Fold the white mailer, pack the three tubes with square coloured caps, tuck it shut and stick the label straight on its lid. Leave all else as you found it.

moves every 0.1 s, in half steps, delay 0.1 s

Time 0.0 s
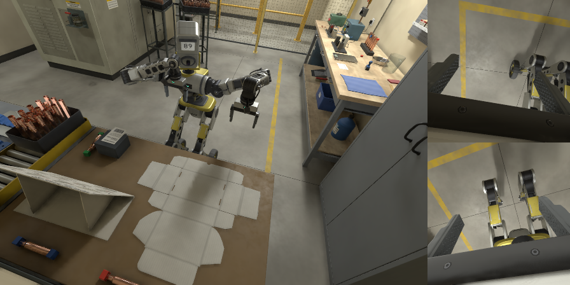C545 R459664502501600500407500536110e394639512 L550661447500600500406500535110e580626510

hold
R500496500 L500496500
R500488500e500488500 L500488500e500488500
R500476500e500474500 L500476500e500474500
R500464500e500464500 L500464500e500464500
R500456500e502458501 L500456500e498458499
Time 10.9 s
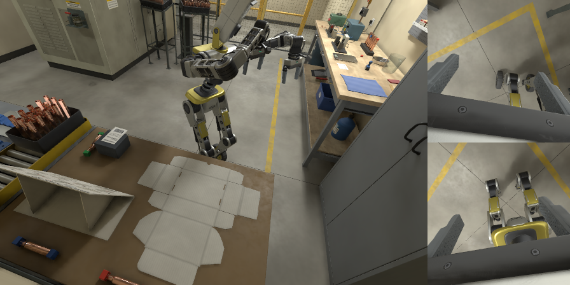C545 R564621515500600501423500436110e523596463 L630641534512598483418500442110e631606612

B514500477
B521499467
B528499458
L500500497 B534498450
B538498442
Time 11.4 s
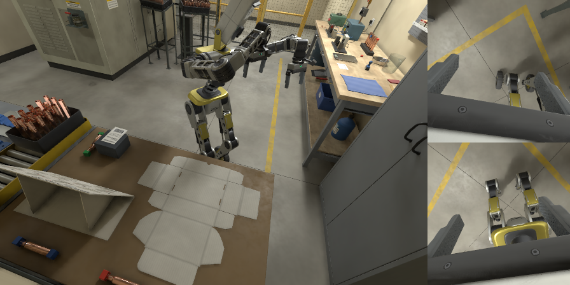C545 R564621503500600500418500443110e519596455 L632641516510598482413500451110e640606594

Le498492503 B542498435
R498500499 L498500499 B545497429
B548496425
B550496422
B550497421
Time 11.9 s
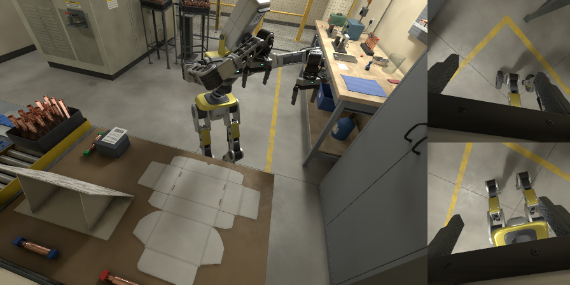C545 R560621472500600501406500466110e504596437 L629641467505598480403500474110e657605541

B550497421
B549496423
B547496426
B544497430
B541498436
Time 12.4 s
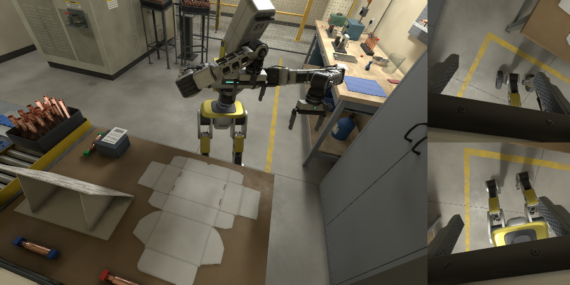C545 R548621441500600501400500492110e483596422 L613641418500598480400500501110e659604476

B537498443
B531499451
B525499460
L502498504 B519499470
B513500480
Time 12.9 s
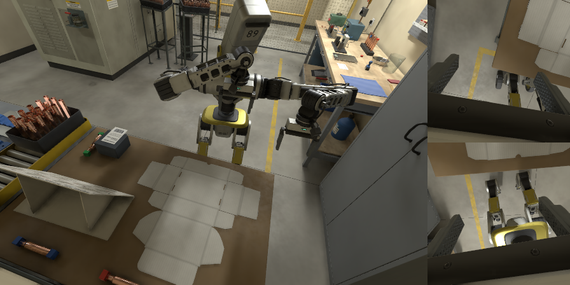C545 R531621418501600501401500515110e465596415 L589641381495598480403500524110e649604432

B506500490
R503500502 L503500502
hold
hold
hold
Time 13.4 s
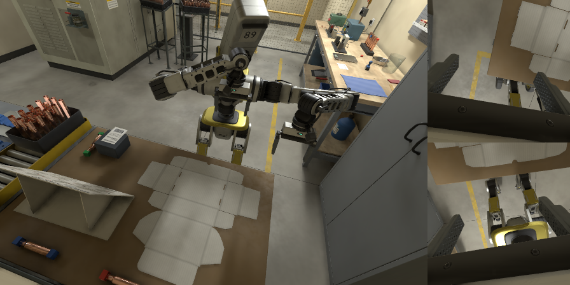C545 R528621416500600501402500519110e462596414 L585641376494598480404500527110e646605425

hold
hold
R462532478e449496513 L468534472504500498500
R424564455500502503460e405490530 L436570444506500495460
R402576444500504503460e395486543 L420584433507500493460
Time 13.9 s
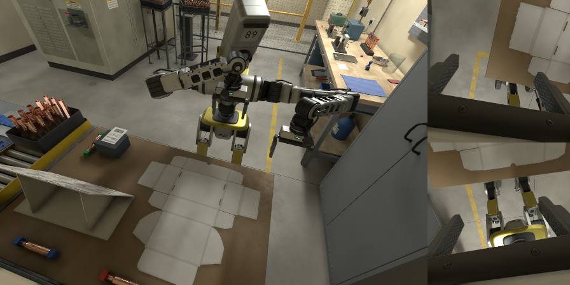C545 R523626412500600500402500519110e458596415 L581646372495598482404500527108e644604422

R405572447500504503460e408496542 L423580432507500493460
R409568449500502503460e422522533 L425578434506500495460
R406568445500502503460e431546524 L423580432506500495460
R405570444500504503461e439550523 L423582432506500495470
R405570447500504503500e448546524 L425584434506500495500
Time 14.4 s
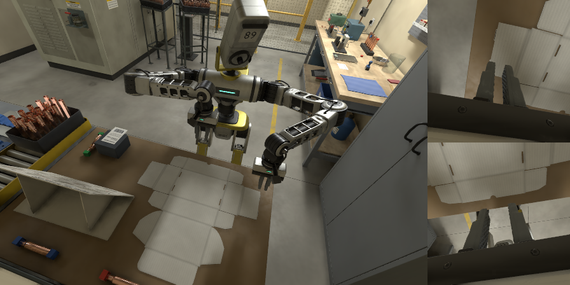C545 R500643399498600501402498522028e434599424 L561665355501599489404504527013e621604400

R407570448500502503500e454542526 L428588439506502495500
R408570446500502503500 L432592441506502495500
R408572446500504503500 L443602452505500494500
R410574447499504504500 L457604464505500494500
R411574449 L475568480
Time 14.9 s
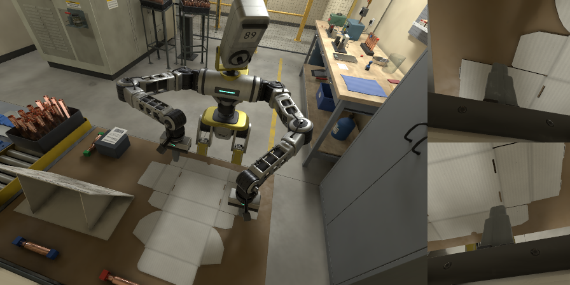C545 R471665383495600502403495525000e422611431 L542693339508600497404508528000e592618388

R412576447499502502500 L491524491500500500500
R415580451500504503500
R418584453499504504500
R430594457
R446600466498502503500 L500502500
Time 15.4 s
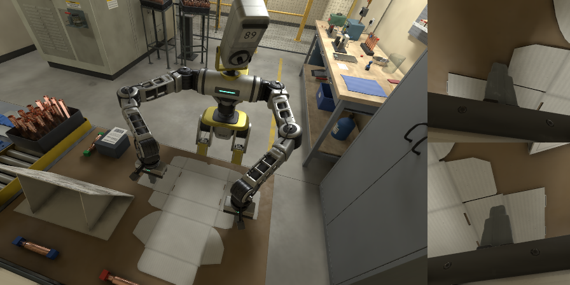C545 R448688370493600503404492528000e420622432 L540699337508600498404509528000e584625388

R471580479 L500516500
R493550493 L500530500
R504522498 L500524500
R503508500500500500500
hold
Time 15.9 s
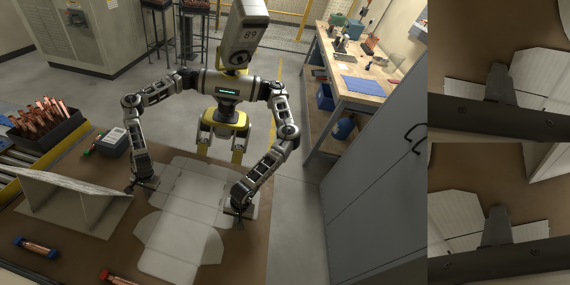C545 R442702366491600502405491529000e422630431 L540702337508600497404509528000e583627388

hold
R513504495 L492506501
R521500491 L485502504
R523498489 L482500504500500500500
R513494495500500500500 L490496503
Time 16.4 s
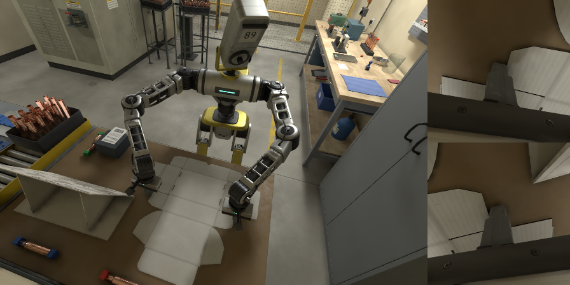C545 R444702365491600503405491528000e424630430 L539702337509600497404509528000e582627388

R507486497500500503500 L496490502500500497500e494484501
R507480497500500503500 L496482502500500497500
R510474497499500504500 L492474501498500496500
R512470497501500506500 L489470502499500494500
R518464496503498507500 L485466504497500493500
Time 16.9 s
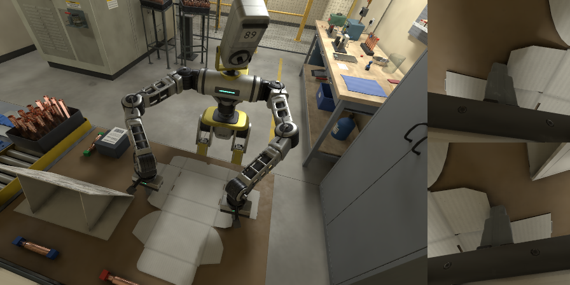C545 R445698365488599503405487529000e425629428 L538699337512599496405513528000e581624388

R523462495503500507500 L481464506497500493500
R527464493501500508500e520476482 L474464509499500492500
R531468491503500507500 L469466509497500493500
R537472490 L466472510
R540478489497500493500 L463480510503502507500
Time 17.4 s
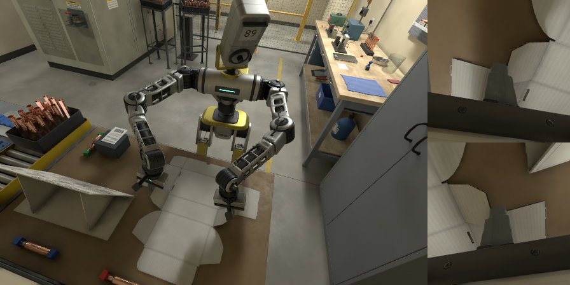C545 R450688363479598506407478528000e429623424 L533688339521598494406522527000e575619388

R544484487491498474500 L459486512510502524500
R545494488489498457500 L456494513512500541500
R545500488486500451500 L456502513514500549500
R547500487486500451500 L457502511514500549500
R545504485487500453500 L457506511513500547500
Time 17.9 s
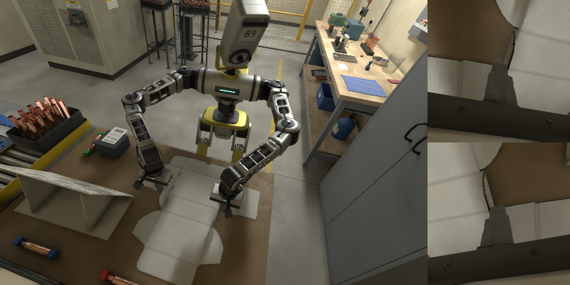C545 R459685361505600499404505528000e426625427 L523685342495600501404495528000e579620388

R544512487488500459500 L456512513512500541500
R541520488491500474500e499520502 L459520512507500525500
R537528490 L463528510e480516500
R531534491500500503500 L469534509500500500500
R525540493503500507500 L477538505497500493500
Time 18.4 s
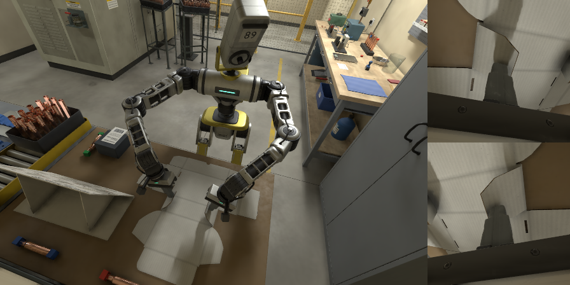C545 R472690357533594490410534527000e425632429 L511690345468594510410466527000e582628388

R515538496504500515500 L484540506496500485500
R507534497506500522500 L490536503495500477500
R504528498508500523500 L494528501492500477500
R504522498506500519500 L497522500494500481500
R499512502503500512500 L503512500497500488500
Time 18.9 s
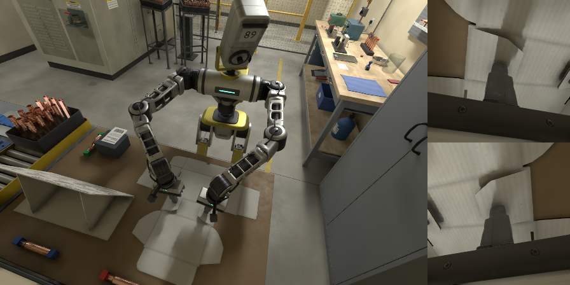C545 R475699356519598495406519528000e433633423 L508699346481598506406481528000e571630389

R492500501500500503500 L510502497498500496500
R482470504497500493500 L519472494503500507500
R477434508497500488500 L526436494503500512500
R475412521500500497500 L532412503500500503500e556444491
R470414538503500510500e465450524 L546412515497500490500
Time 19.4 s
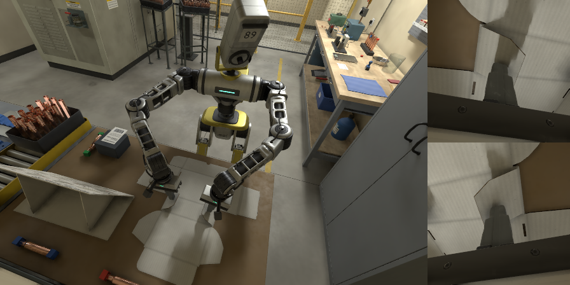C545 R471691357518598495406519528000e430631424 L512691345482598505406481528000e575627389

R459434567504500515500e450456543 L572432534498500486500
R450458597505500513500e434468564 L595458553498500486500
R452478615506500512500e430484577 L603478569497500488500
R456484619505500511500e440484583 L600484577498500489500
R471506622505500511500 L592506588499500487500
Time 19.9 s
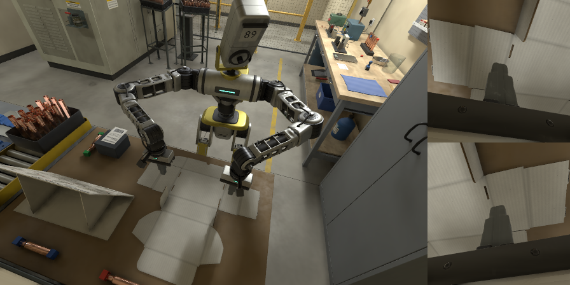C545 R460677380506600497404507528000e415621438 L534677358493600501404493528000e598611390

R486524623505500511500 L580524594499500487500
R496542623506500512500 L568540601498500489500
R504554614506500512500 L558554598497500488500
R507580583505500511500 L541580574498500486500e516520504
R505598551505500511500 L523598544499500487500
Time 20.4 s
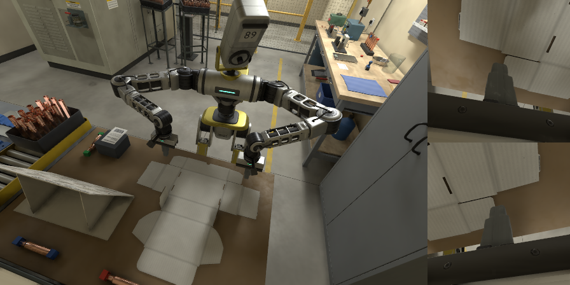C545 R457687412495600501404495528000e405623457 L553687384504600498404505528000e619611397

R502582524e505524489 L509582521
R503550507 L503550507
R500520500 L502522501
R500506500
hold
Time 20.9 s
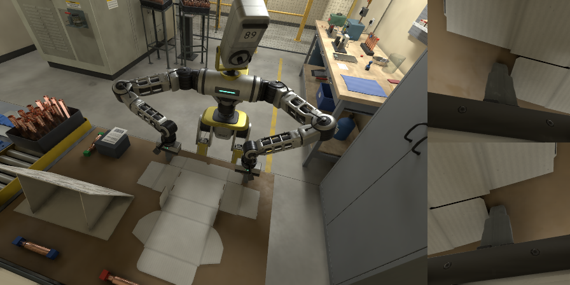C545 R458702416492600502404491528000e406629456 L555702387508600498404509528000e617618395

hold
R510500497 L490502503
R518500496 L481502506
R513498495 L482500504
R504494498 L490496503500500500500
R504488498500500503500 L492490501498500499500
